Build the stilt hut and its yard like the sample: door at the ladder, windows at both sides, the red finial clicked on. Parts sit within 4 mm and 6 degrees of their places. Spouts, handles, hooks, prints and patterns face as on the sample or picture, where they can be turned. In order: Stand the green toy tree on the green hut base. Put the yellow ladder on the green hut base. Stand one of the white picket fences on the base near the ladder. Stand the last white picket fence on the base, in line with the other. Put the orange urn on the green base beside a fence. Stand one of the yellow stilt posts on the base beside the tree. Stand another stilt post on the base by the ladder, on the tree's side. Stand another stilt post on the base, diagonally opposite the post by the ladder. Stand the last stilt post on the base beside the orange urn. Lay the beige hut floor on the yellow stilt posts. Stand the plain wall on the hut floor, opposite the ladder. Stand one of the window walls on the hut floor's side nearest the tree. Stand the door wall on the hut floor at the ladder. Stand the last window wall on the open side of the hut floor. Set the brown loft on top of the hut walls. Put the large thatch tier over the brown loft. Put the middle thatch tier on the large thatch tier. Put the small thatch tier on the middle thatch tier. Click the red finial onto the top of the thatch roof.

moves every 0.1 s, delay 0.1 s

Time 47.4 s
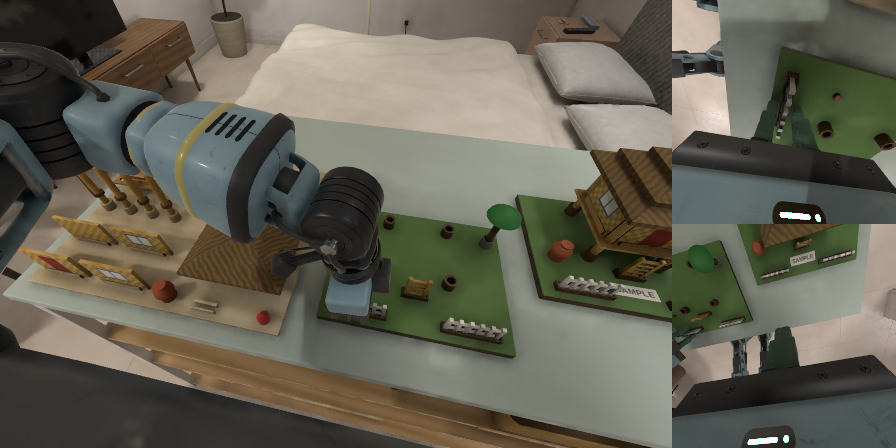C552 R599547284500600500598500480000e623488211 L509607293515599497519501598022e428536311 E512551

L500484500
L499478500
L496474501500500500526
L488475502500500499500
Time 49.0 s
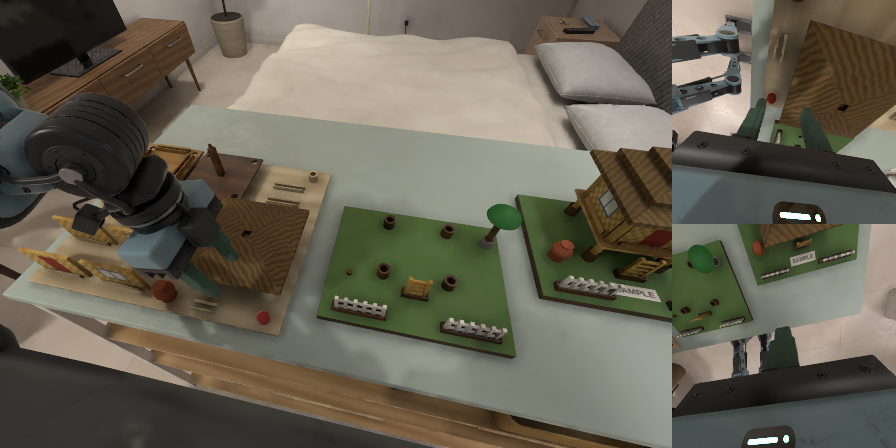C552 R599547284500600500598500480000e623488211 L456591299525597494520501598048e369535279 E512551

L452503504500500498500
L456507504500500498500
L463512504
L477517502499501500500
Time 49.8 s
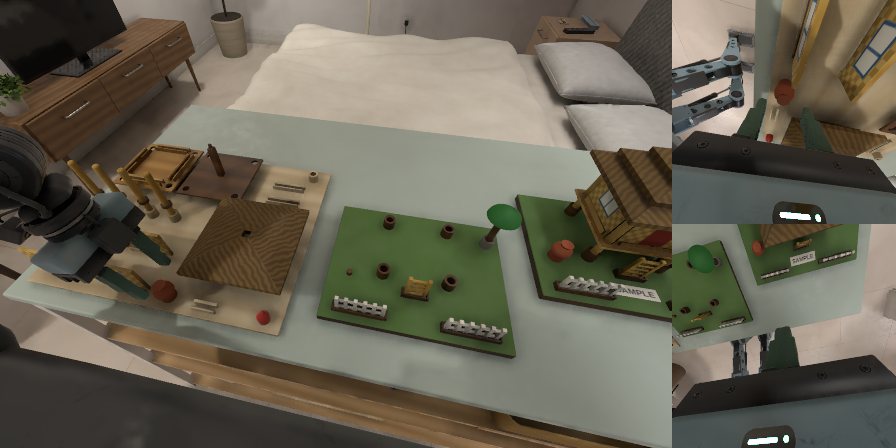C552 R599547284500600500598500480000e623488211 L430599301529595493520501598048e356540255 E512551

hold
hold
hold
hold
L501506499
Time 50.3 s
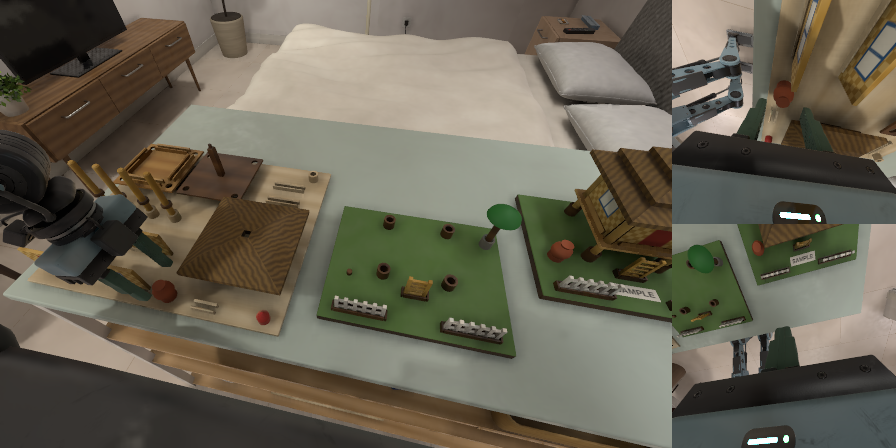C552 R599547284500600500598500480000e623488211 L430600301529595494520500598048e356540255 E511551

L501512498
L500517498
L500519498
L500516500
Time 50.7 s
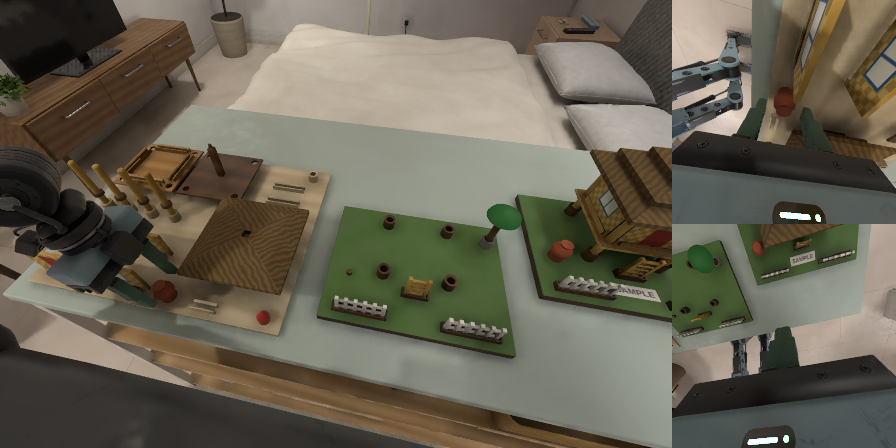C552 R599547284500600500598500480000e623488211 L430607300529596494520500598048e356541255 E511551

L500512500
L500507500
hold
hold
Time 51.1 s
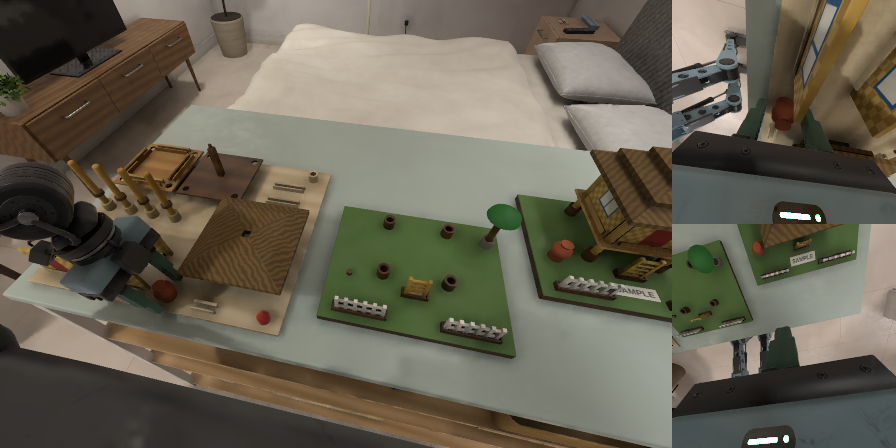C552 R599547284500600500598500480000e623488211 L430610300529596494520500598048e356542256 E512551

L500500500500500500460
L500500500500500500460
L500500500500500500462
hold
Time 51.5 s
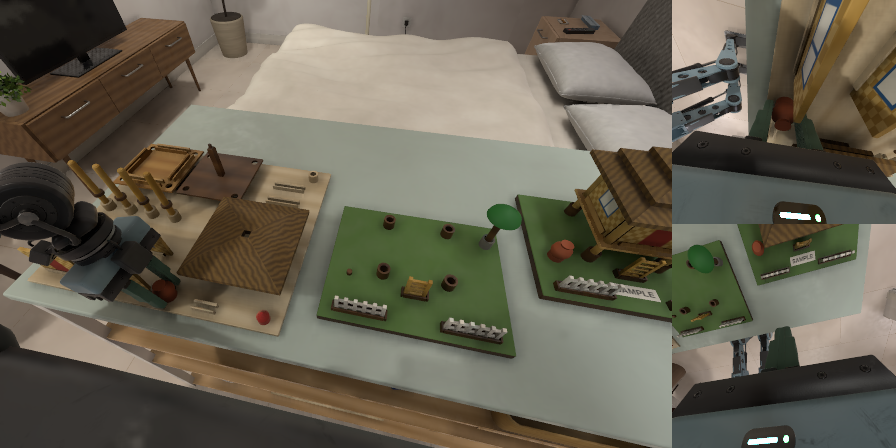C552 R599547284500600500598500480000e623488211 L430610300529596494520500598030e356542256 E512551

hold
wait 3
L500492500
L500483500
L500478500
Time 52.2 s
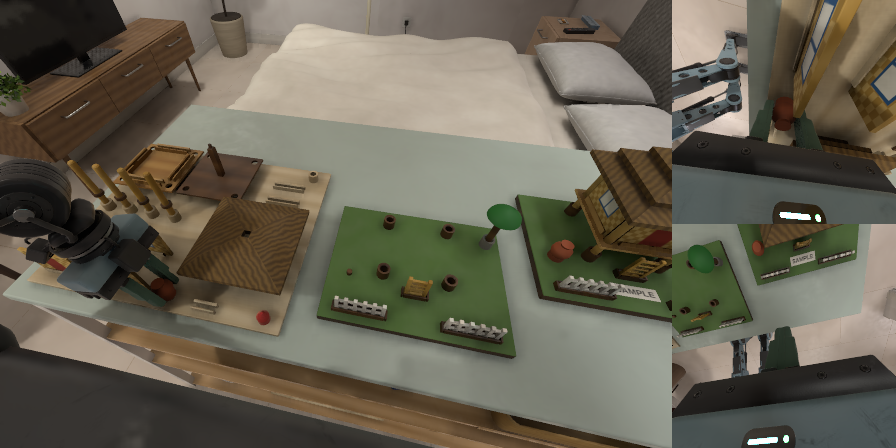C552 R599547284500600500598500480000e623488211 L430608300529595494520500598029e356542256 E512551

L500476500
L500474500
L500474500
L502474500
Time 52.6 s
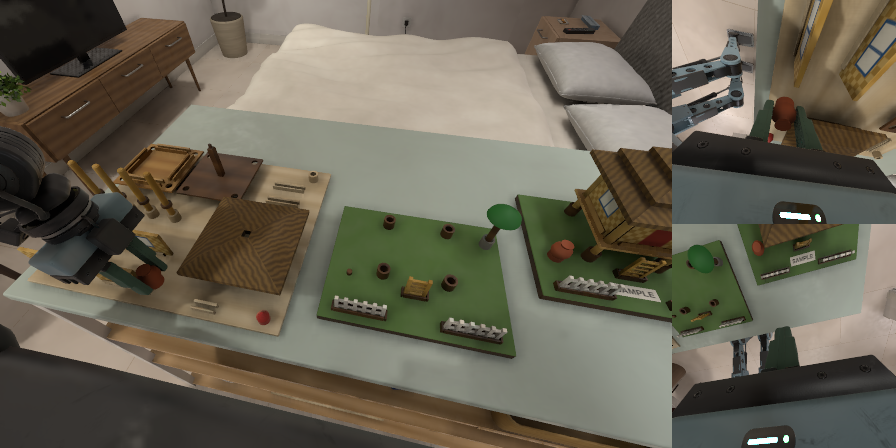C552 R599547284500600500598500480000e623488211 L430597300529596494520500598029e356540254 E512551

L505475501
L514479502
Re500500499 L524486503e509492524
L537494505
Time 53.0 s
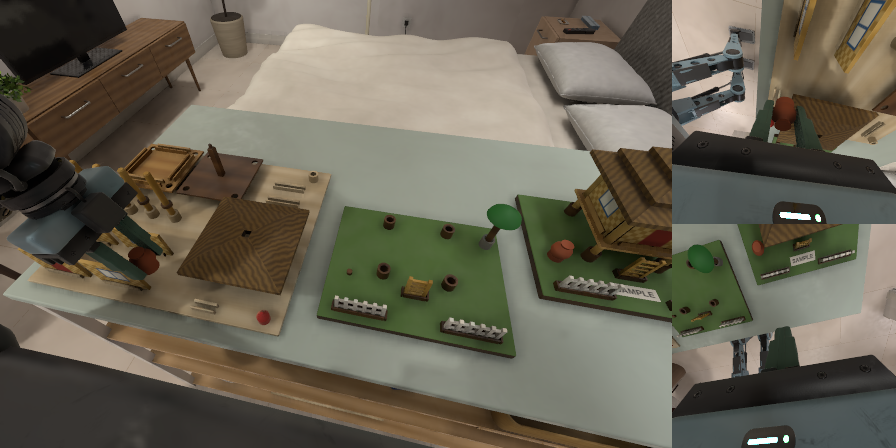C552 R599547284500600500598500480000e623488211 L436586301529596493520501598029e358538260 E512551

L546499507
L551503507
L552503507
L552503506e537491544
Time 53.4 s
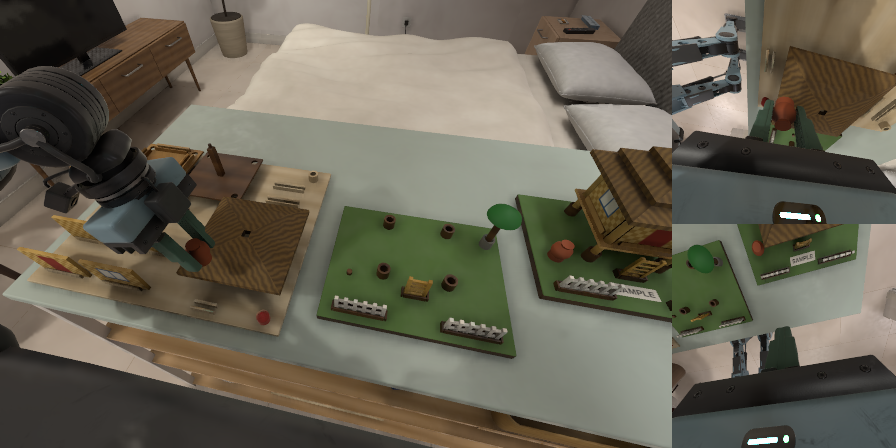C552 R599547284500600500598500480000e623488211 L454587304528596493520501598029e366535275 E512551

L552503507
L552504507
L551506506
L550511507e547500530
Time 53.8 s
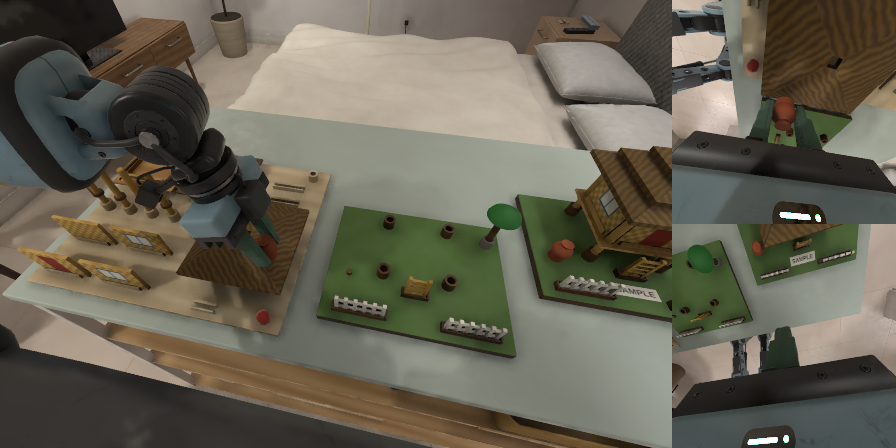C552 R599547284500600500598500480000e623488211 L477588307528596493520501598029e384532294 E511551

L547518506e545503525
L542524505
L537527505
L528525504
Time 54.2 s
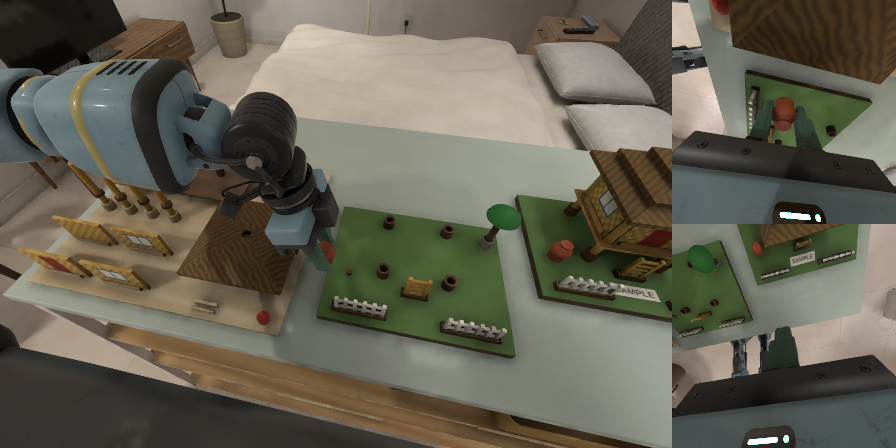C552 R599547284500600500598500480000e623488211 L497597309528596493520501598029e404534305 E511551

L519519503
L511511502
L506506501
hold
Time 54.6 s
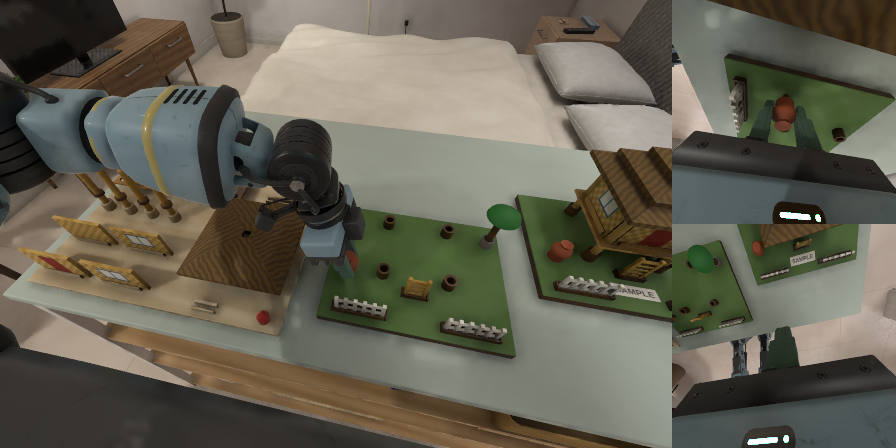C552 R599547284500600500598500480000e623488211 L505604311529596494520501598029e414539309 E511551

hold
hold
L500500500
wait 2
L500501499
L500503499501499501500
L500505499501499502500
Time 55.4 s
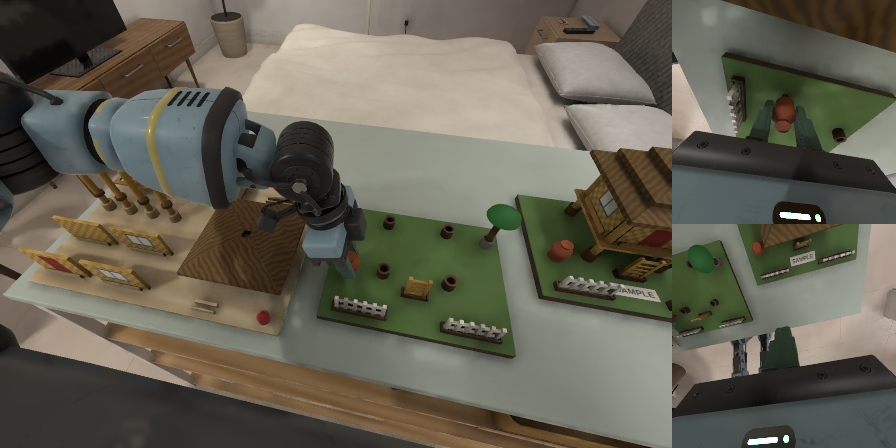C552 R599547284500600500598500480000e623488211 L505605311529596494520500598029e414539309 E511551

L500505499
L500505500
L500505500
L500506500
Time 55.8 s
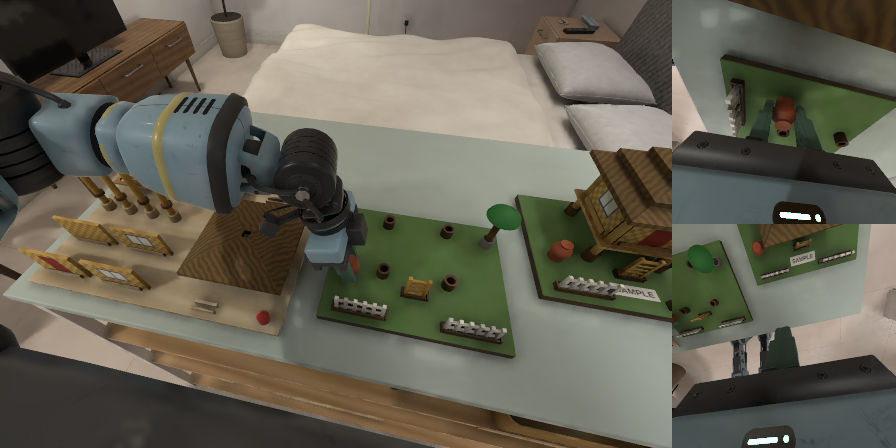C552 R599547284500600500598500480000e623488211 L505607310527596495519500598029e415540309 E511551

L500506500
L500504500
L500500500
hold
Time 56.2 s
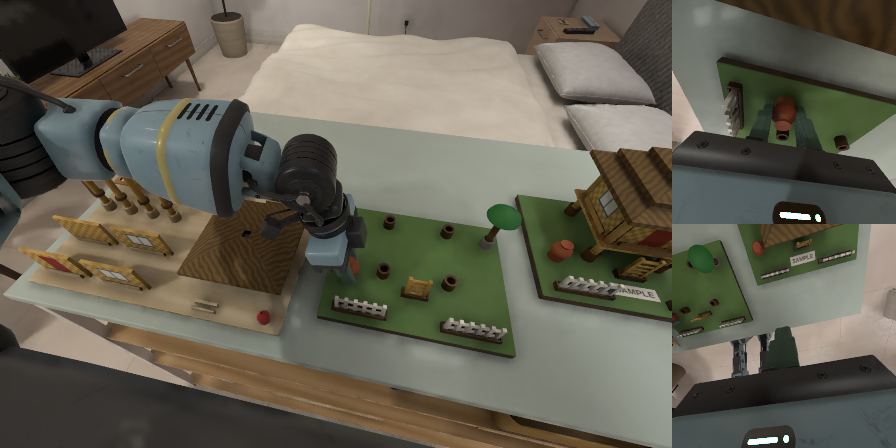C552 R599547284500600500598500480000e623488211 L505609311527596495519500598029e415541309 E512551

hold
hold
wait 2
L500500500500500500518
hold
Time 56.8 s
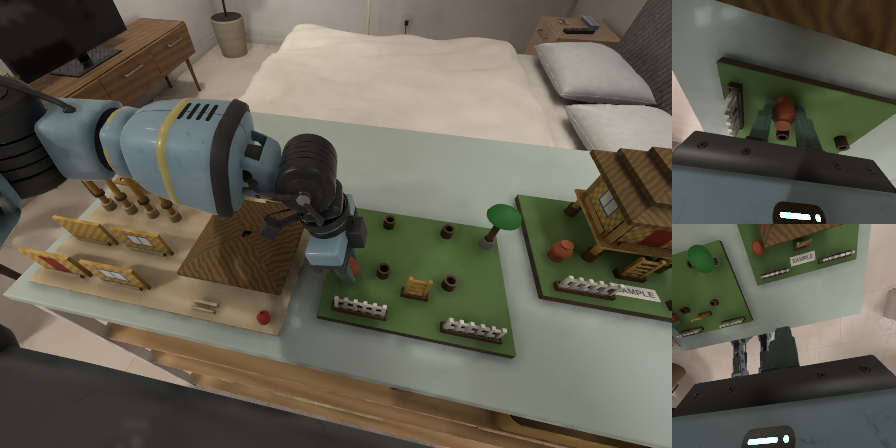C552 R599547284500600500598500480000e623488211 L505608310527596495519500598031e415541309 E512551

hold
hold
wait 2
L500491500
L500482500
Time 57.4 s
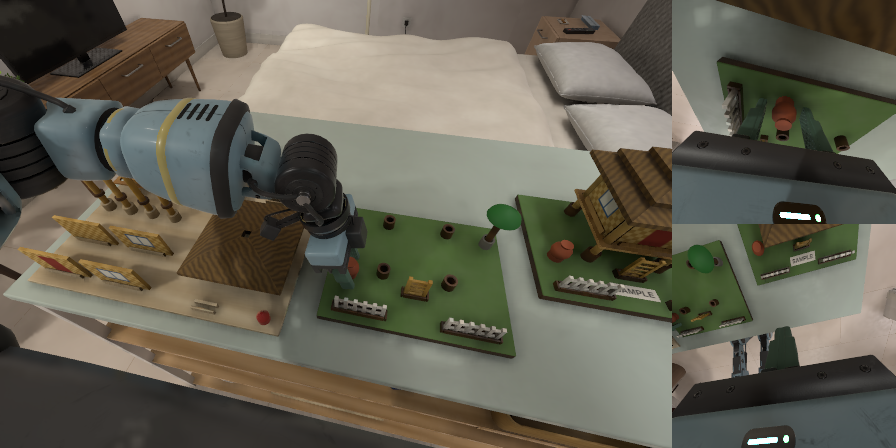C552 R599547284500600500598500480000e623488211 L505607310527596495519500598047e415540309 E511551

L500475500
L498472500500501500485
L491471503502505501500
L483475506503510502500
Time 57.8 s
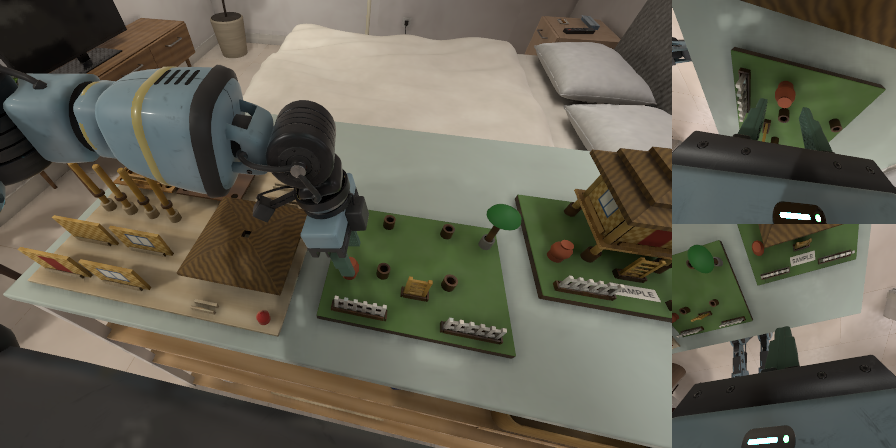C552 R599547284500600500598500480000e623488211 L504595311527596495522499597033e413535308 E511551

L475483509504514503500
L470490511505516503500
L468493513506517503500e478493491
L468493513506517503500
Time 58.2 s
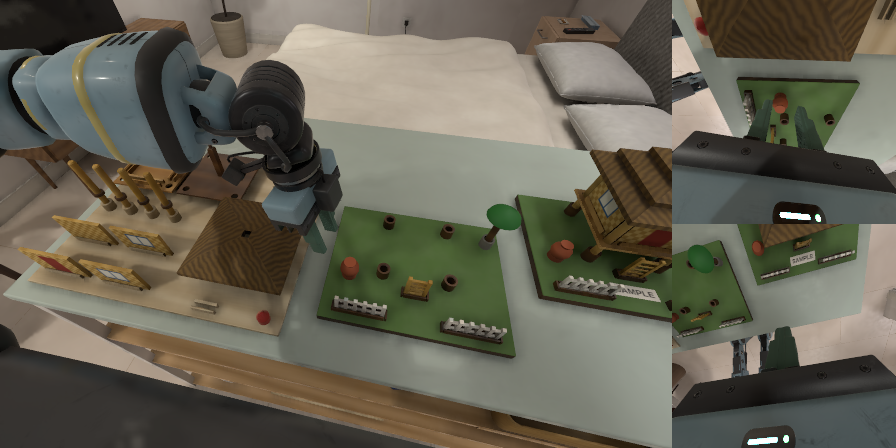C552 R599547284500600500598500480000e623488211 L491590316522598497544493589032e404531305 E511551

L469493512506517504500
L469494512505517504500
L468494512505517504500
L468494513506518504500
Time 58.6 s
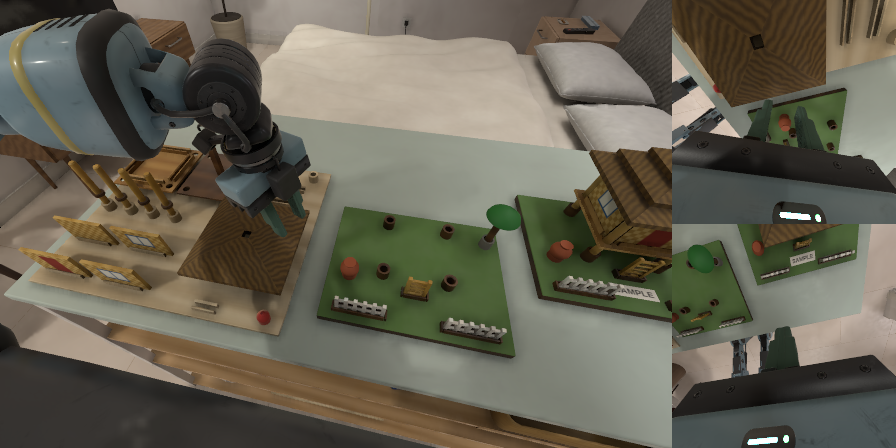C552 R599547284500600500598500480000e623488211 L477587321516599500566489574032e395530300 E511551

L469493513506518503500
L469493512506517503500
L468493512506517504500e481495487
L468494513506517504500
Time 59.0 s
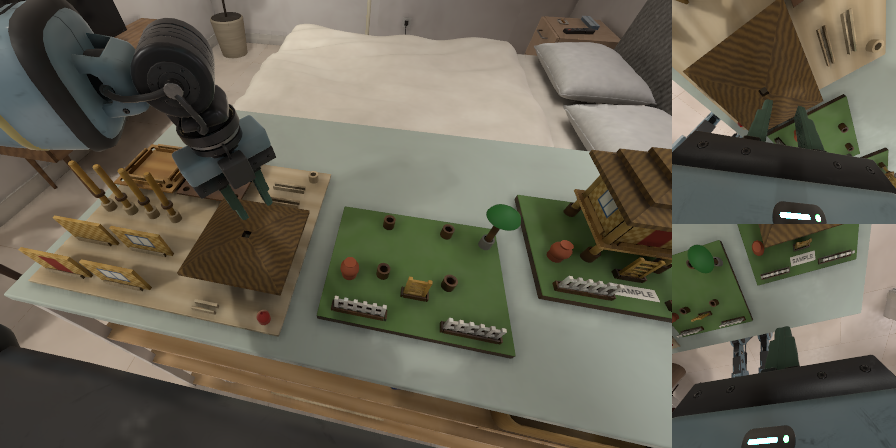C552 R599547284500600500598500480000e623488211 L463584326512599506584487552032e386529295 E511551

L469494513505517504500
L469493512505518504500
L468493513506518503500
L468493513506517503500
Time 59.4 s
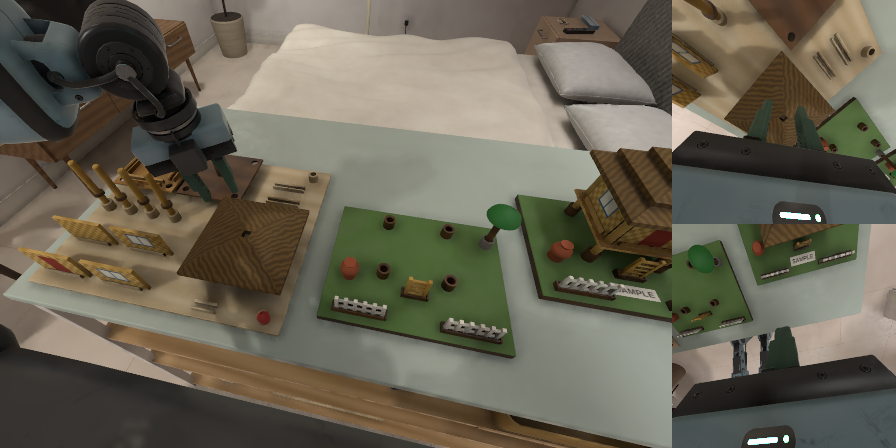C552 R599547284500600500598500480000e623488211 L451581331510599510595488530032e380530290 E512551

L469493512506517504500
L469493513506517504500
L469493513506517504500
L469494513506518503500
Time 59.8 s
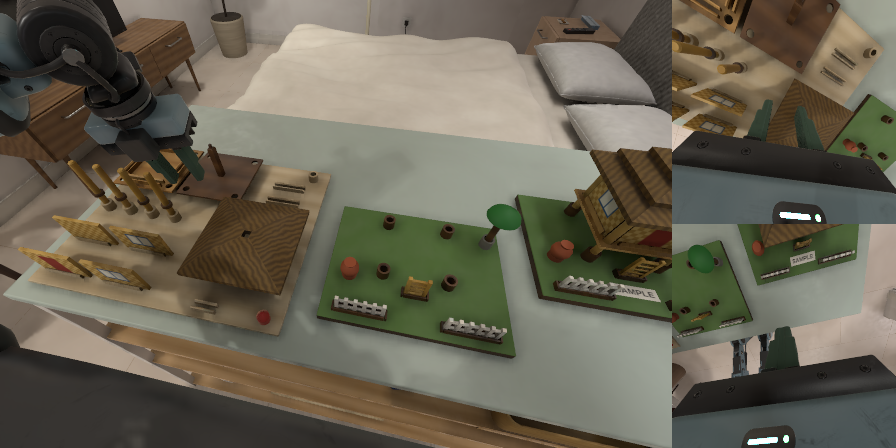C552 R599547284500600500598500480000e623488211 L437578337508598517600491504032e372531283 E511551

L469497513506518503500e488501483
L470501512505517504500
L473504510505515504500
L477507509504513503500
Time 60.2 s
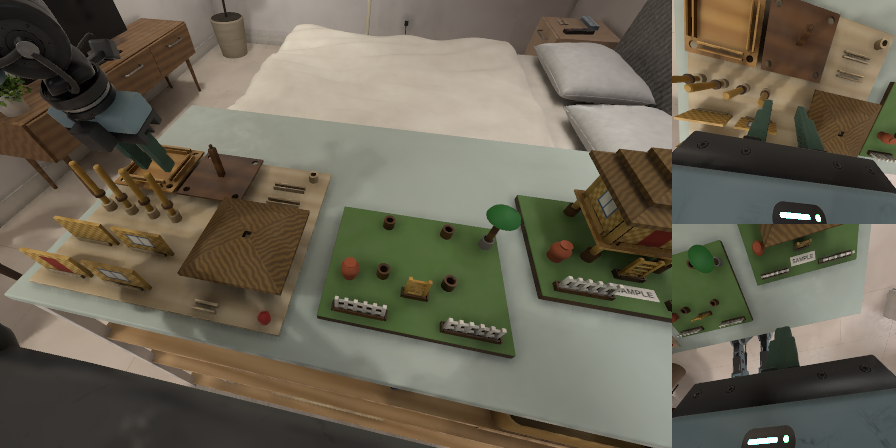C552 R599547284500600500598500480000e623488211 L424578342509597523597497477032e367532276 E512551

L484505506503509502500
L492502504502505501500
L497501502
hold
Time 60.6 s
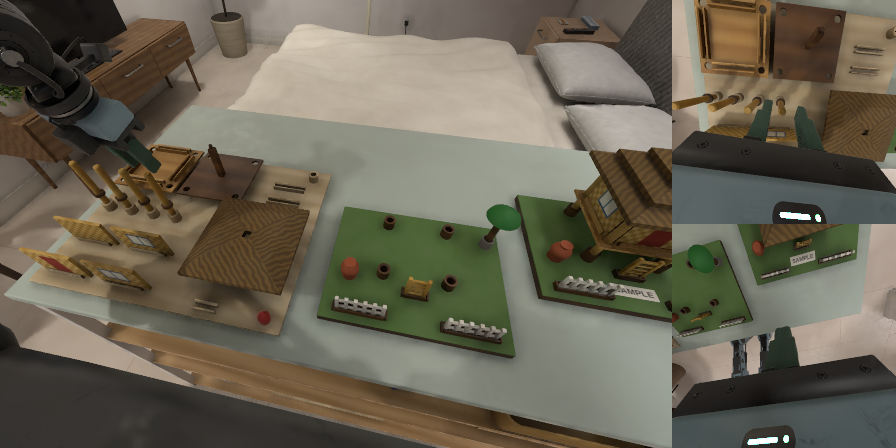C552 R599547284500600500598500480000e624488211 L418579345509596526594500465032e364534272 E512551

hold
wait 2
L500507498
L500514498
L500519498500500499500
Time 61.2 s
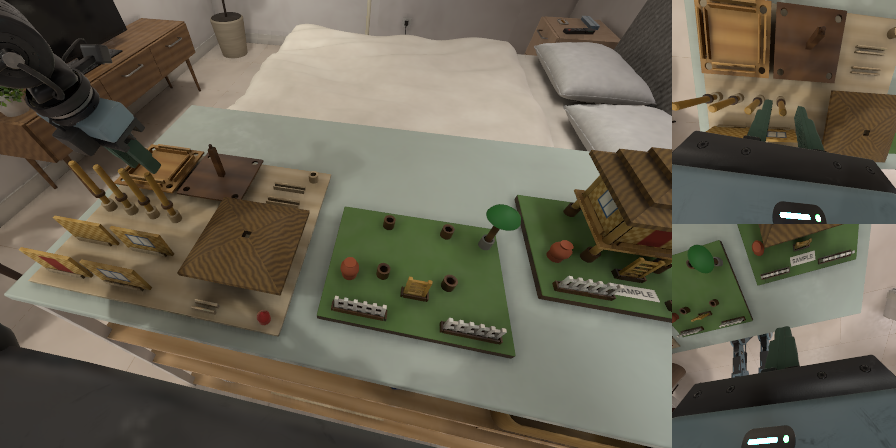C552 R599547284500600500598500480000e623488211 L418581344509596526594500466032e364535272 E512551

L500520499
L500519499
L501515500
L501508500
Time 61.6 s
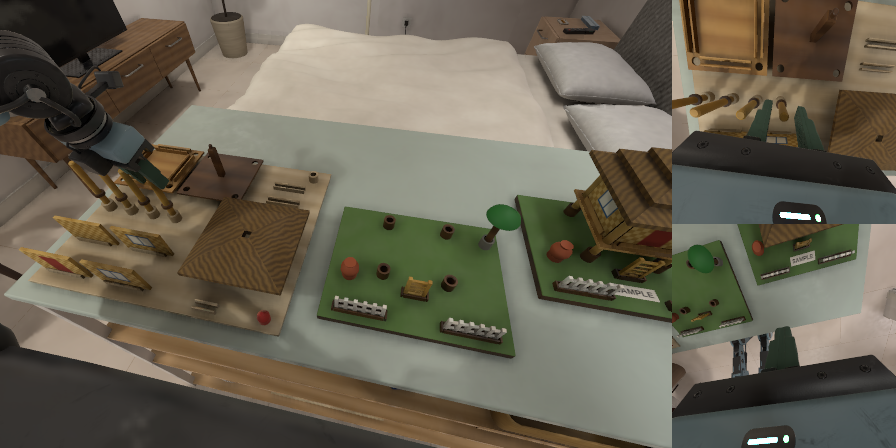C552 R599547284500600500598500480000e623488211 L418590344510596526594499466032e363537271 E512551

hold
hold
L500500500500500500468
hold
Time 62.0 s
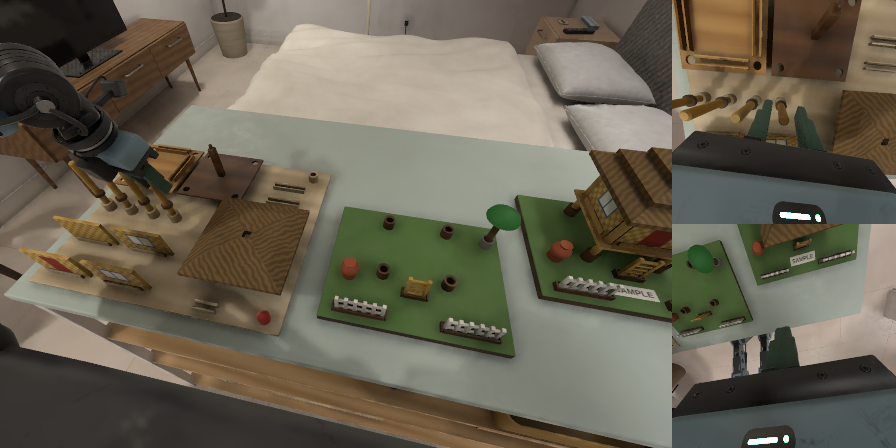C552 R599547284500600500598500480000e623488211 L418591344510596526594499466032e363537271 E511551

hold
hold
hold
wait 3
L500492500
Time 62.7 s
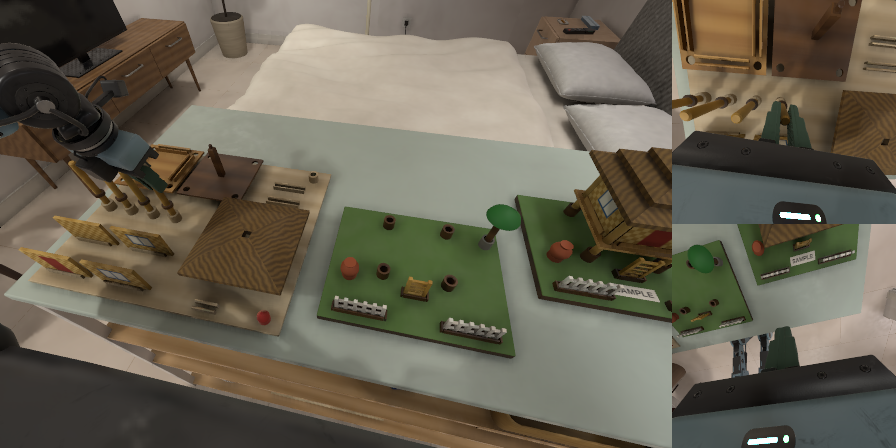C552 R599547284500600500598500480000e623488211 L418591344510596526594500466011e363537271 E512551

L500483500
L501477500
L504476500
Re499500500 L511476499e504490506
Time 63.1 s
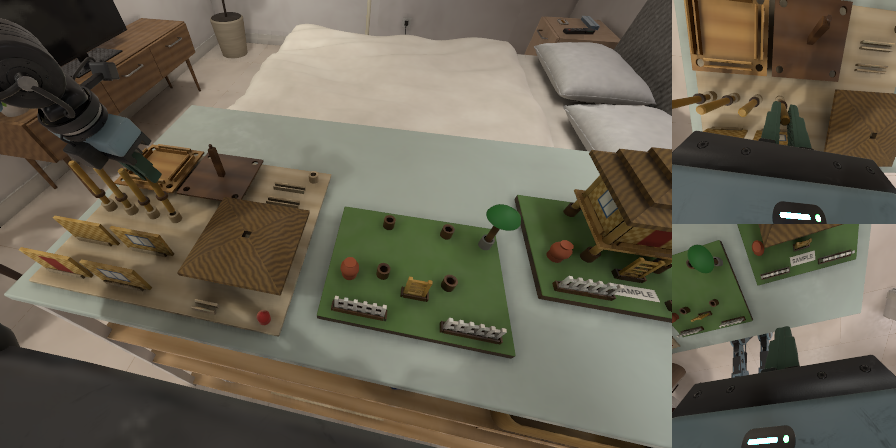C552 R599547284500600500598500480000e623488211 L419582344510596526594499466011e364536271 E511551

L519477498
L531479498
L542482497
L548486496
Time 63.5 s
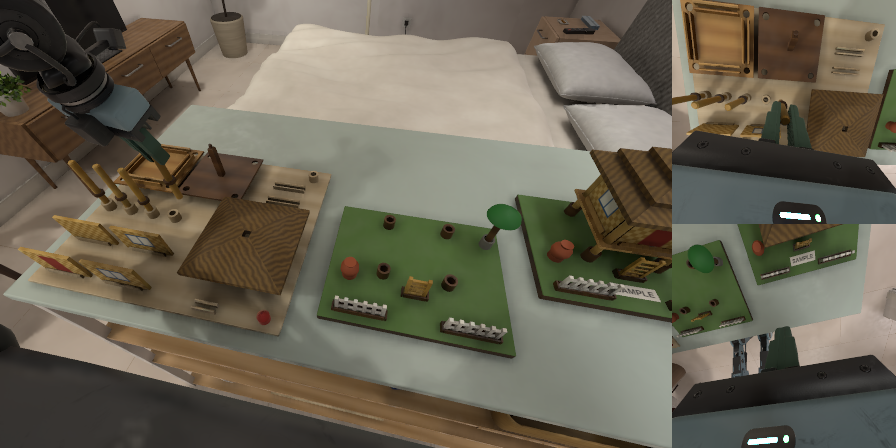C552 R599547284500600500598500480000e623487211 L432573343510596526594500466011e369530279 E512551

L550489496e526486527
L551493495
L552497495
L552500495
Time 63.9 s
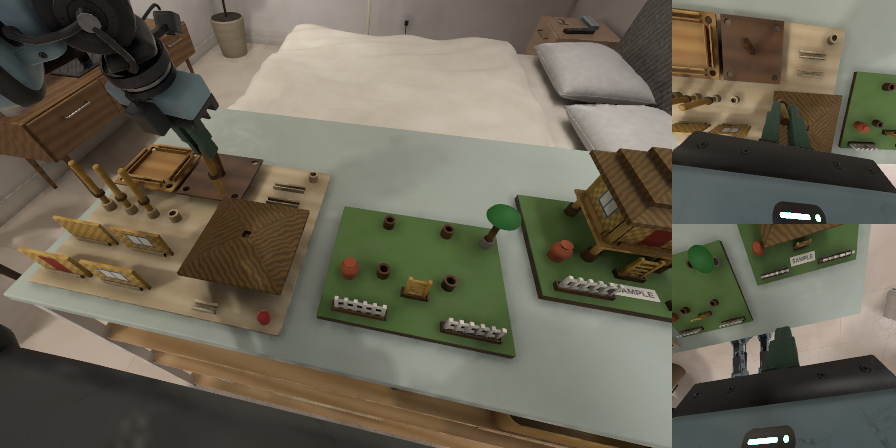C552 R599547284500600500598500480000e623487211 L451569341510596526594500466011e378526288 E511551

L552500496
L552500496e540489523
L552500495500500500500
L551501495
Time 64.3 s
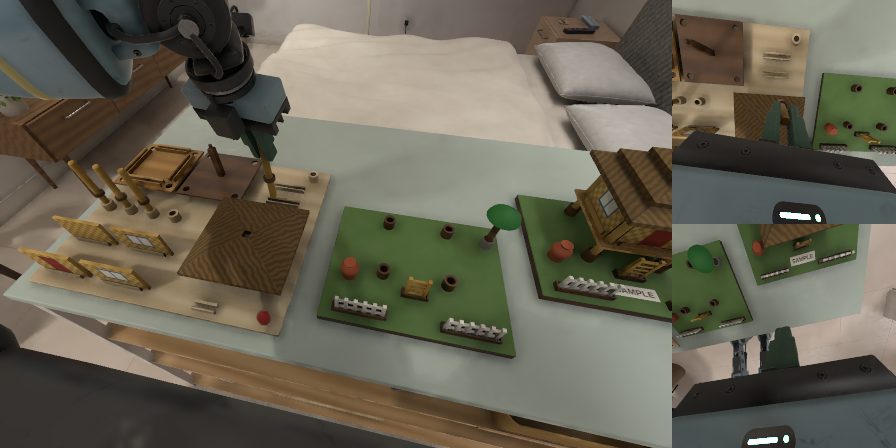C552 R599547284500600500598500480000e623487211 L474569339509596525594500466011e395523299 E512551

L551502496
L551505496
L551507496
L551509496e547498508
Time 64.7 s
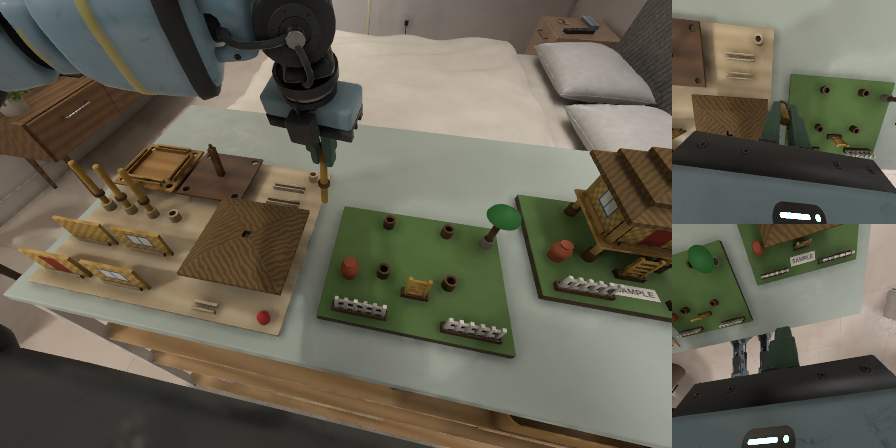C552 R599547284500600500598500480000e623487211 L500571337509596525594500466011e420521308 E512551

L551510495e547499505
L550510495
L550510496
L551510496
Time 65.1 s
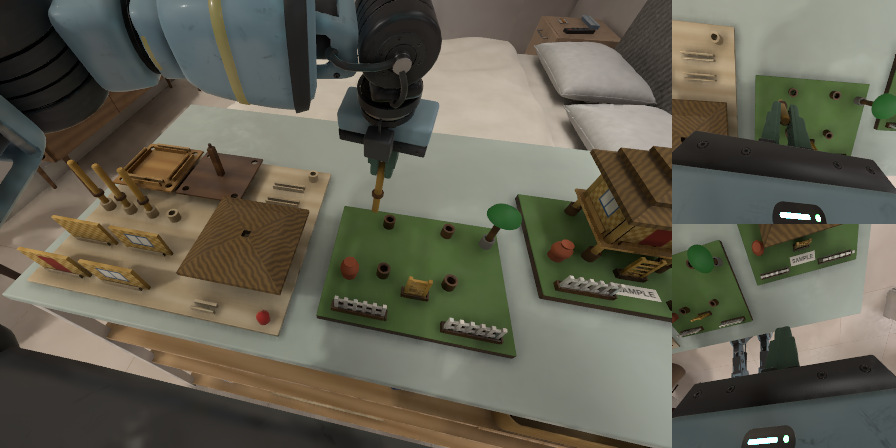C552 R599547284500600500598500480000e623487211 L519575335509596525594500466011e436521309 E511551

L551511496
L549510496
L545509497
L536507498
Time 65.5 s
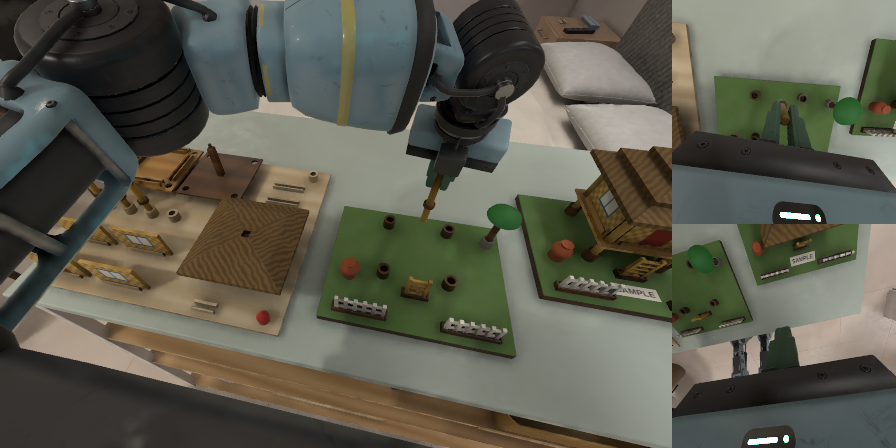C552 R599547284500600500598500480000e623487211 L544580333509596525594500466011e464526305 E511551

L526506498
L515503499
L508501499
L503501500
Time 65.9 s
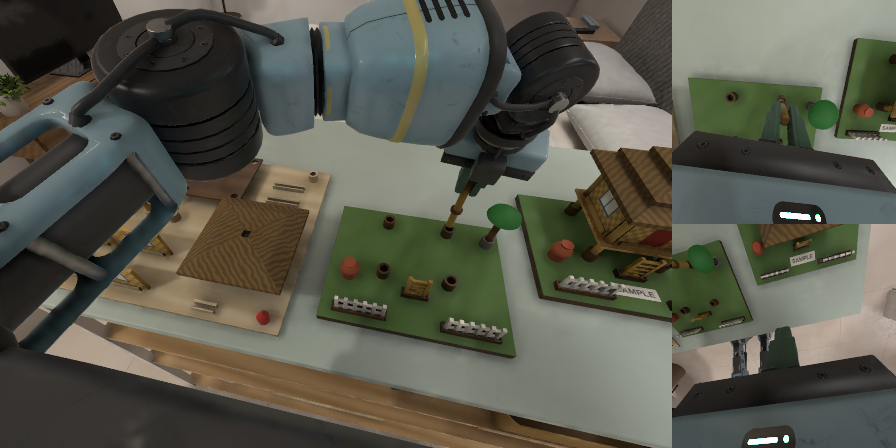C552 R599547284500600500598500480000e623487211 L552582333509596525594500466011e472528302 E511551

hold
hold
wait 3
L500503500501500500500
L499505500
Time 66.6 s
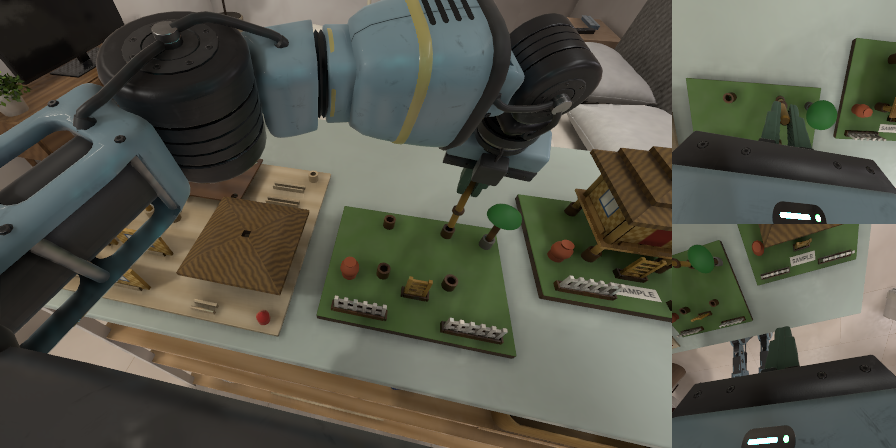C552 R599547284500600500598500480000e623487211 L552582333509596525594500466011e472528302 E512551

L499505500
L500504500
L500505500
L500505500
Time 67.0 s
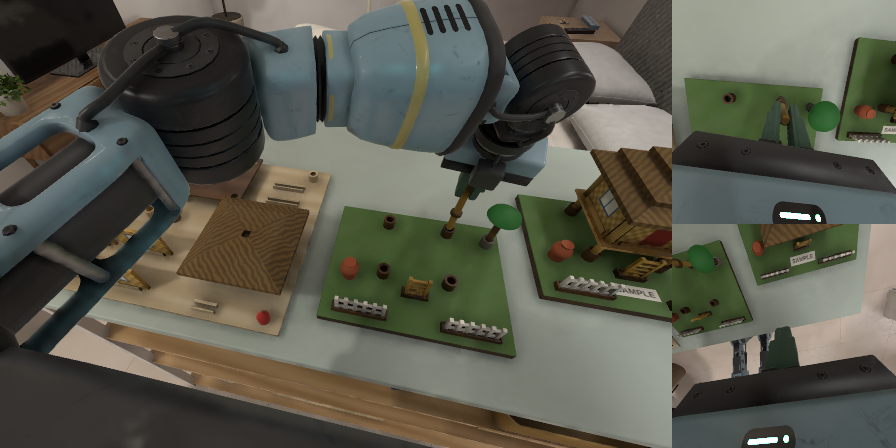C552 R599547284500600500598500480000e623487211 L552584333509596526594500466011e472529302 E512551

L500506500
L500505500
L500505500
L500505500
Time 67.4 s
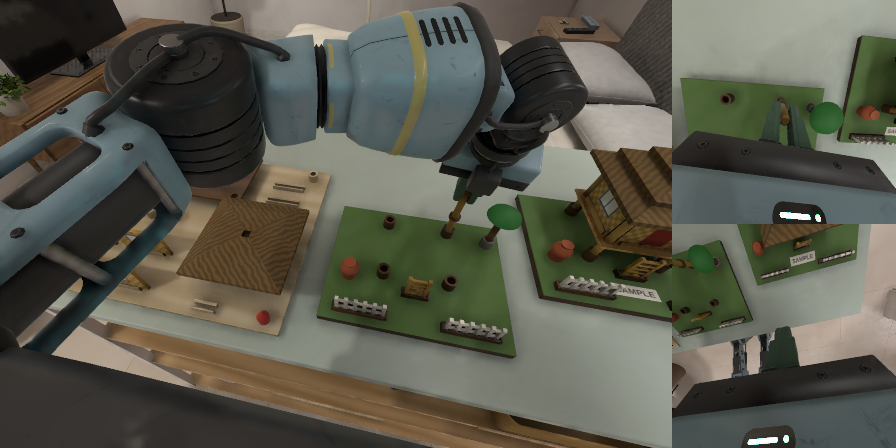C552 R599547284500600500598500480000e623487211 L552586333509596526594500466011e472530302 E512551

L500505500
L500505500
L500505500
L500504500
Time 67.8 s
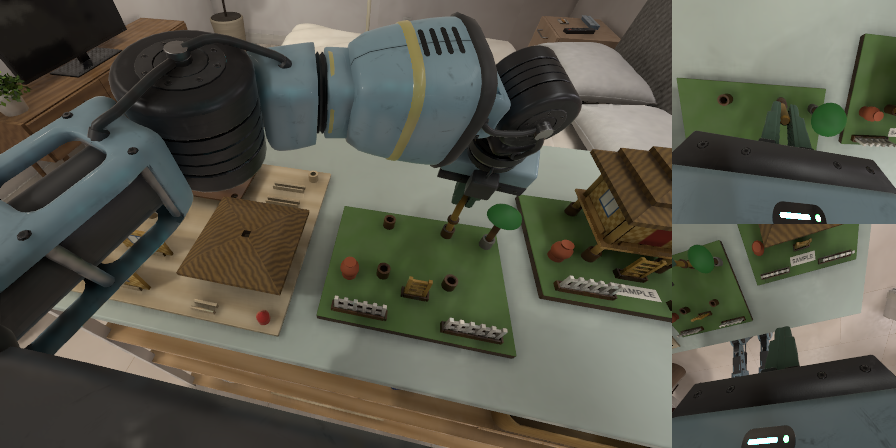C552 R599547284500600500598500480000e623487211 L552589333509596526594500466011e472531302 E511551

hold
hold
L500500500
hold
hold
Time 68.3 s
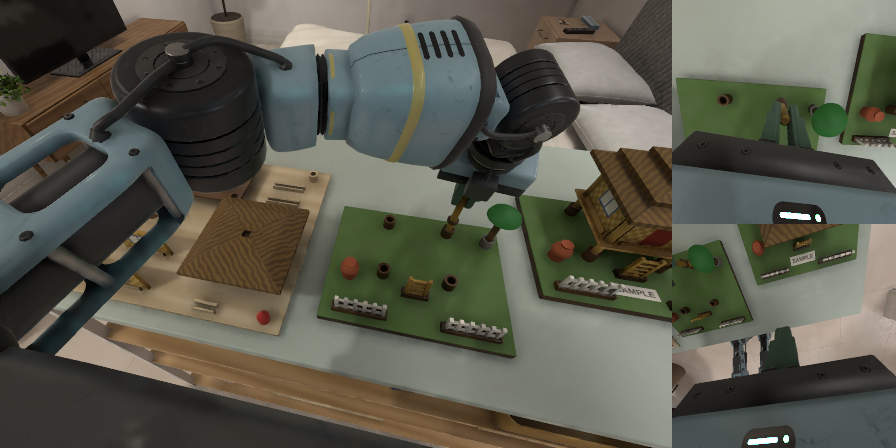C552 R599547284500600500598500480000e623487211 L552589333509596526594500466011e472531302 E512551

hold
L500500500500500500517
hold
hold
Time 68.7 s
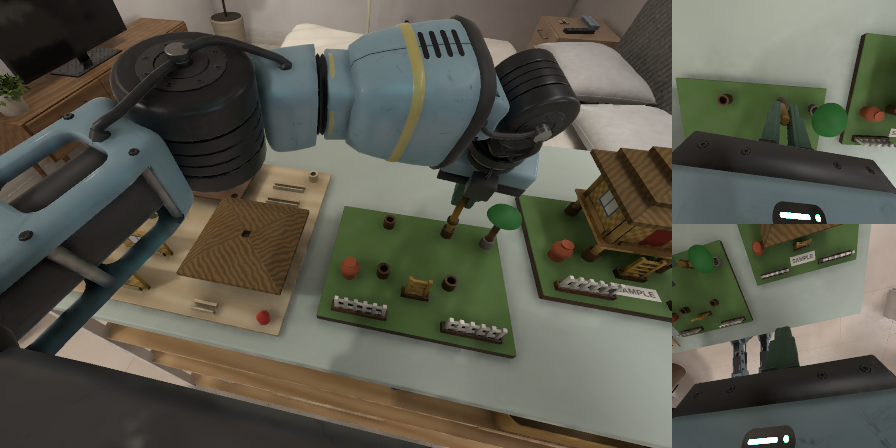C552 R599547284500600500598500480000e623487211 L552589333509596526594500466018e472531302 E512551

hold
hold
hold
hold
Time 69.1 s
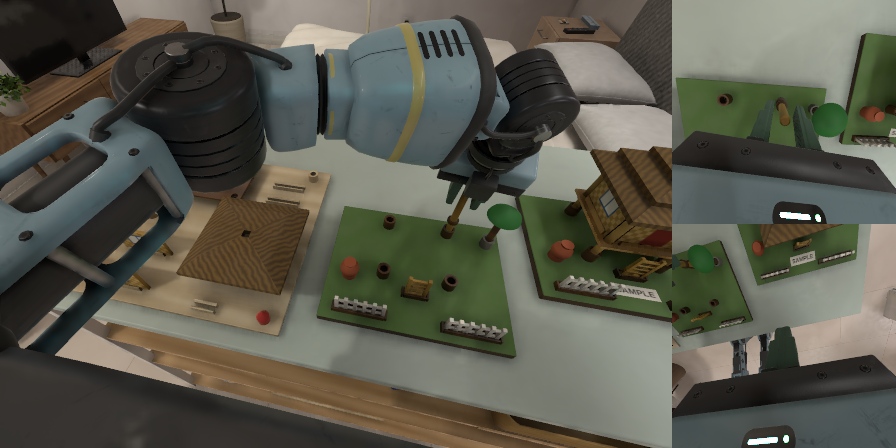C552 R599547284500600500598500480000e623487211 L552589333509596526594500466028e472531302 E512551

hold
hold
L500499500
L500493500
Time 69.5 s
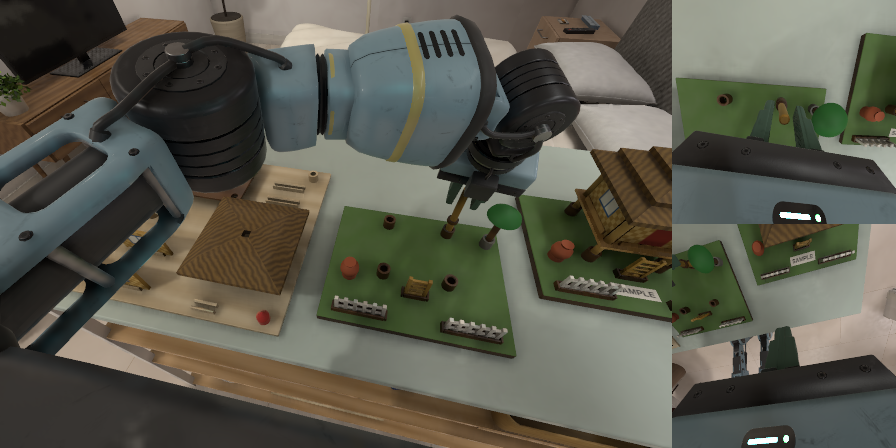C552 R599547284500600500598500480000e623487211 L552589333509596526594500466028e472531302 E512551

L500486500
L500478500
L499472501500500500504
L494472501
